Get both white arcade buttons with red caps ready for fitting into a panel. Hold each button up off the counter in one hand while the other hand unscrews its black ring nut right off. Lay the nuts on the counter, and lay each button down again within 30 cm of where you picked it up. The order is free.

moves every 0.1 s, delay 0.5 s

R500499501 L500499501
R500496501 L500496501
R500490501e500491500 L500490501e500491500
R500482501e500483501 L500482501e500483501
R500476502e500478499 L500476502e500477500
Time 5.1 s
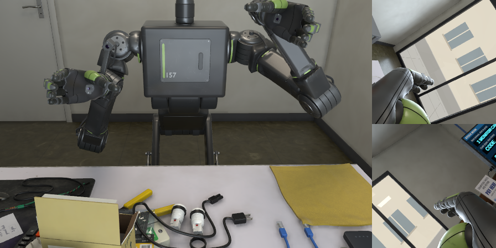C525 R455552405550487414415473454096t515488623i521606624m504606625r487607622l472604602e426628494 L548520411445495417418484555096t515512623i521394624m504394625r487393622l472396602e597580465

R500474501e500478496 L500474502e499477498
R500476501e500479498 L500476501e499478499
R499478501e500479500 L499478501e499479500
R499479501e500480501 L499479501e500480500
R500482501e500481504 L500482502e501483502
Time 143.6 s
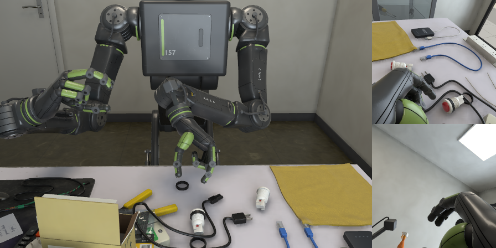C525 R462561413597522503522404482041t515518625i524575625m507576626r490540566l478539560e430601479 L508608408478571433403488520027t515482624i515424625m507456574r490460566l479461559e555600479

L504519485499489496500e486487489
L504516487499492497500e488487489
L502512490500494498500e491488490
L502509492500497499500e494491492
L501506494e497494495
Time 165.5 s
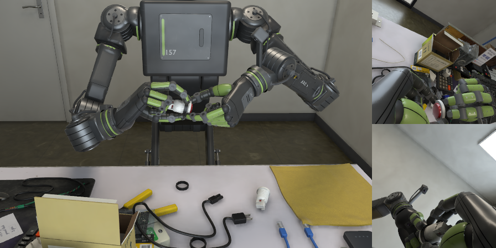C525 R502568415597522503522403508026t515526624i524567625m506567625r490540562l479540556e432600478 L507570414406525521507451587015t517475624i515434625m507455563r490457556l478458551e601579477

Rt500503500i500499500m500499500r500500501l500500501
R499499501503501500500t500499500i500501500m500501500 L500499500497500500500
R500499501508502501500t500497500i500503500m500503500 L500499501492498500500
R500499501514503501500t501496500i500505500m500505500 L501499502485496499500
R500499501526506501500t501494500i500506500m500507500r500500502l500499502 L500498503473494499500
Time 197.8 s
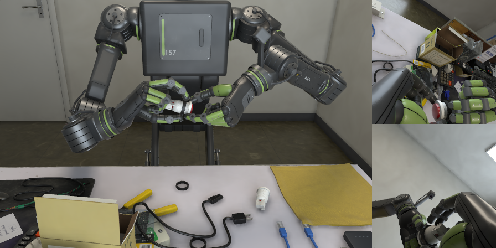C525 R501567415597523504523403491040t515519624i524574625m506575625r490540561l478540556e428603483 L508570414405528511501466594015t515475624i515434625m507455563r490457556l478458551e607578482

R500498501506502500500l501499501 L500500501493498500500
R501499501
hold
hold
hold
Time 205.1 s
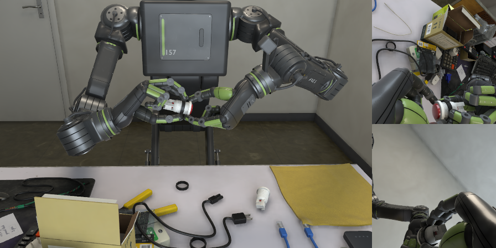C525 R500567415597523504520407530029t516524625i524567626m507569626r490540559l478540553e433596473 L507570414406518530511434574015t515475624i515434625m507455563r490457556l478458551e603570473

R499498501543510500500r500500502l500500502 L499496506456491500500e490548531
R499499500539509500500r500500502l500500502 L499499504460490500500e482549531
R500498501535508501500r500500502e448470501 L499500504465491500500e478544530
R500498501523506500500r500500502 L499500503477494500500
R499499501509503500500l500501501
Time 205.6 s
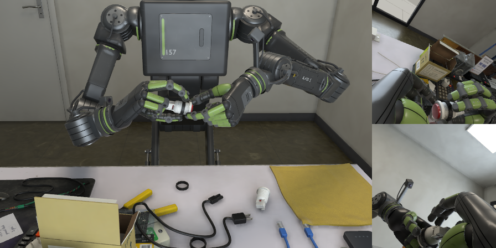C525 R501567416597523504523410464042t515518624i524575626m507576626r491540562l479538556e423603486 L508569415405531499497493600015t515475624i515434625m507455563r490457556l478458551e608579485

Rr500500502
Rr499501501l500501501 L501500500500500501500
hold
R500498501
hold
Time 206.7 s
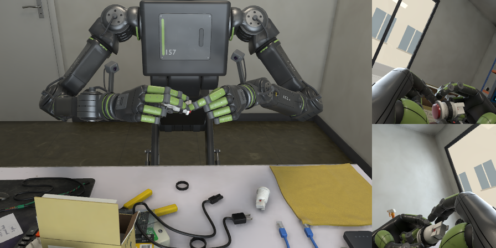C525 R500567415597522504517440422042t515518624i524575626m507576626r490540566l479539559e404594488 L508569415407525473485543589015t515475624i515434625m507455563r490457556l478458551e600597497

R500500500460491499500t501507498i500496499m500497498r500500499l500500499 L501500497540509501500
R500501500456489499500t501514496i499494498m499494497r500500497l500500497 L501501496545510500500
R499500501455489498500t502521494i499490497m499490496l501500497 L501501496546510500500
R499499501453489498500t502523494i498489497m499489496r500500497 L500501497546511500500
R499498502452489499500t502523494i499489497m500488496r500500497l501501498 L500501498547511500500
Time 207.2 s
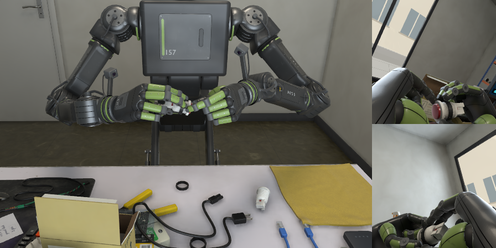C525 R500567416597523503520421442029t515523625i524567625m507568626r490540566l479539559e413600488 L507569415405528486491518598015t515475624i515434625m507455563r490457556l478458551e606588490

R499498502456489499500t502522494l501501498 L500501499544511500500
R499499502462491499500t501519495i499491498m500491497r500500497l500500498 L499501500538510501500
R499498502476494500500t501516496i498493498m500493498l500500498 L499500501523506500500
Rt500512497i498494498m500494498r500501497l500500498 L500499501508502500500
R499499502t500510498i499495499m500495499l500501498
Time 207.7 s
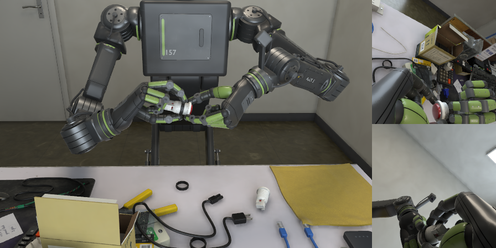C525 R500567415597522503521406527025t515526624i524565625m506567625r490540562l479540556e431596474 L507570414406518528510436576015t516475624i515435625m507455563r490457556l478458551e603570474

R499499501500500500500t500509498r500501498l500501498 L500499502
Rt500508498i500496499m500495498r500501499 L500499501500500499500
Rt500507498m500496498r500501499l500501499
Rt500505499i499497499m500497499
R500499501t500503500i500499500m500499500 L500499501499500500500
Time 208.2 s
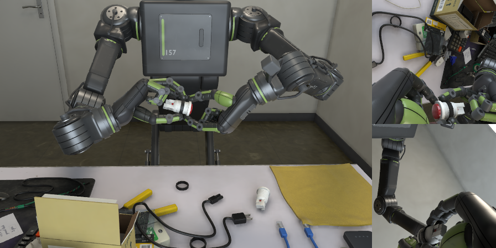C525 R500567415597522504516422561026t515525624i523566625m506568625r490541558l478541552e434589466 L507570414409504541517413546015t515475624i515434625m507455563r490457556l478458551e596568468

R500499501502501500500t500499500i500501500m500501500r500499500l500499500 L500499502498500500500
R500499501507502500500t500498500i500503500m500503500 L500499502493498500500
R500499501514503501500t500496500i500505500m500505500 L500498502486497500500
R500499502527506501500t500494500i500508500m500507500r500499502l501498502 L501497502473494499500
R500498502539509501500t500496500m500504500r500501505l501499505 L500497503460491499500
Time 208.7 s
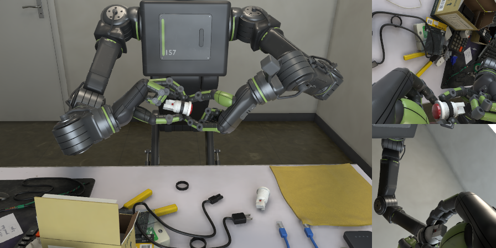C525 R500567415597522504515422561028t515524624i524566625m506568625r490542556l478542551e434589466 L507570414409505541517413547015t516475624i515434625m507455563r490457556l478458551e596568468

R500498502546511501500i500508501r500500505 L500497505453489499500
R500498502547511501500i500502500l500500503 L500496505452489500500
R500498501546511501500t501500500r500500502l500500502 L499496505454490500500
R500499500545511501500i500499500r500500502 L499497505455490500500
R499499501542510501500r500500502l500500502 L499498505458491500500
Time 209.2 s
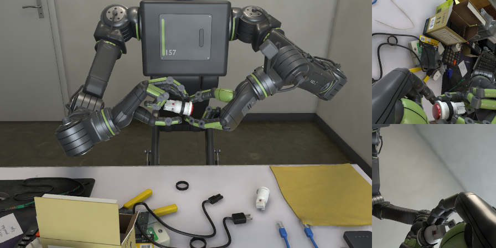C525 R500567415597523504521405523041t514518624i524574625m506575626r490540559l478540553e430596474 L507570414406520528510438578015t516475624i515434625m507455563r490457556l478458551e604571474

R500498501538509501500r500500502 L499498505462491500500
R500498501526507500500r500500502 L499500503473493500500
R499499501511504500500l501500501e486488500 L500501501488497501500
Rr500500501
hold
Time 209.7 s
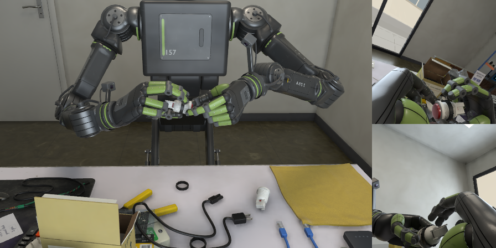C525 R500567415597523504521423440042t515518624i524576625m506575626r490541564l478540557e410598487 L508569415405529486492520598015t516475624i515435625m507455563r490457556l478458551e607586490

hold
hold
R500499502499500500500t500505500i500495500m500495500 L500499501501500500500
R500499501497499500500 L500499501503500501500
R500499501490498500500i500495500m500494500 L500499500509502501500
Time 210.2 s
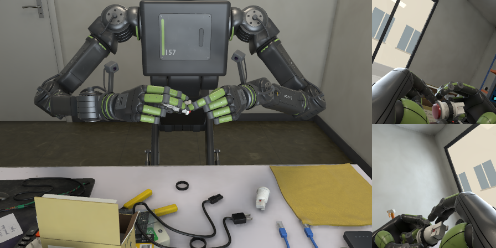C525 R500567415597522503516440422042t515518624i524575625m506575626r490541566l479540559e402591487 L508569415407524474486543589015t516475624i515435625m507455563r490457556l478458551e602595496

R500499501482496499500t500504500i500495500m500496500 L500499499518504500500
R500500500472493499500t500502500i500498500m500498500 L500499498528507500500t501475491i504522492
R500500500464491499500t501511498i499495499m500495498r500500499l500500499 L501500497537509501500
R500500501460491499500t501519495i499492498m500491497r500500497l500500497 L502501496541509500500
R500500501457490499500t502522493i499489497m500489496 L501501496543509500500e495473474
R499499501455490499500t501519494i499491497m500490496r500500497l501500498 L501501498544510500500e484486475
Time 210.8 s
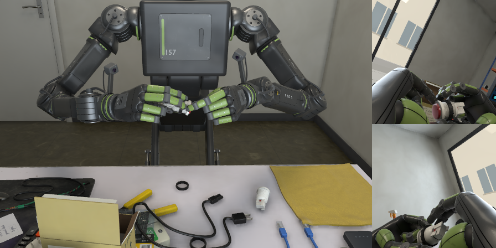C525 R500567416597523503518432429032t515522624i524570625m506569626r490541566l479540559e408596488 L507569415406526478488533593015t516475624i515435625m507455563r490457556l478458551e605591493

R499498501452489498500t502518495i499491497m500489496r500500497l501501498 L500502498548512500500
R499498501448487499500t502516496i499492498m500490497l501501498 L499502498552513501500
R499498501450488499500t501515496i499493498m500492497r500500497l500500498 L499502499550512501500
R499498502456489499500t500513497i499494499m500493498l500500498 L499502500544511500500t504475492
R499498502471493500500t500511498i499495499m500494498r499501497l500500498e503475482 L499501502528507500500
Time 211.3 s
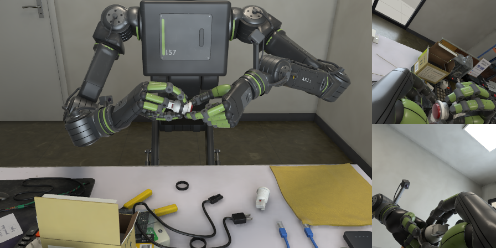C525 R500567415597523503523403496025t515526624i524566625m506568625r490541563l479540556e427599478 L507570414404525514503462592015t514475624i516434625m507455563r490457556l478458551e606573478

Rt500510498i499496499m500495498l500501498
Rt500509498i499497499
R500499502500500500500t500508498m500496498r500501499l500501499
Rm500496499
Rr500501499 L500499500500500500500
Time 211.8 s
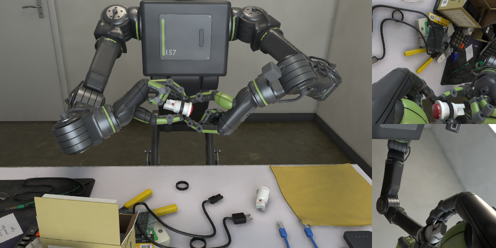C525 R500567415598522503512435575026t516525624i524566625m506567625r491540559l479540553e434583462 L507570414411495545519406527015t515475624i516434625m507455563r490457556l478458551e592567465

Rt500511497i499495499m500494498r500501499
Rt500507499i499497500m500497499
R500498502501500500500t500501500i500499500m500499500r500499500 L500499502499500500500
R500498501505501500500t500498500i500502500m500502500 L500499502495499500500
R499499501512503501500t500496500i500504500m500504500 L500498501488497499500
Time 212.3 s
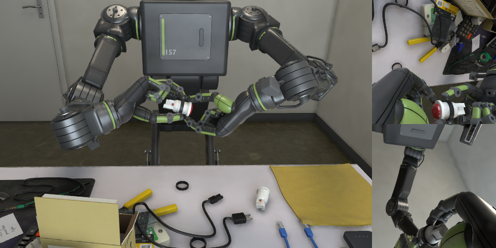C525 R500567415597522503511439578027t516525624i524566625m506567625r490542557l478542551e434583462 L507570415411493545520405524015t515475624i516434625m507455563r490457556l478458551e591567465

R499499502522505501500t500494500i500507500m500508500r500500502l500499501 L500498501477495499500
R500499502538509501500i500506500m500507500r500499504 L500496502461491499500
R500499502550512501500t500498500i500504500m500505500l500498505 L501495504450488499500
R500499502554513501500m500501500r500499506l500499504 L501495505447488499500
R500499502553512501500 L500495505447488500500
